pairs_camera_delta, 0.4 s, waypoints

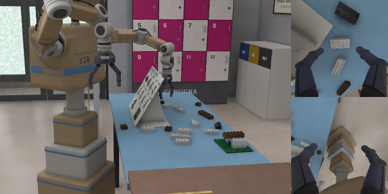R -176 -53 1560, -1 97 24, -90 9 -42, 110, tips 0 -63 146, 0 63 146. L 134 -6 2300, -1 97 25, 68 -18 72, 80, tips 0 49 146, 0 -48 146. Base. Camera 629, 1 -97 -24

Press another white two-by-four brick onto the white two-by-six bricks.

R: position x=+0 y=+0 z=+0 rotation rx=+0.1 ry=+0.0 rz=+0.0 grip=-1 thumb thumb_x=+0 thumb_y=+0 thumb_z=+0 index index_x=+0 index_y=+0 index_z=+0 | L: position x=+0 y=+3 z=+1 rotation rx=-0.2 ry=+0.1 rz=+0.1 grip=-4 thumb thumb_x=+0 thumb_y=-2 thumb_z=+0 index index_x=+0 index_y=+1 index_z=+0
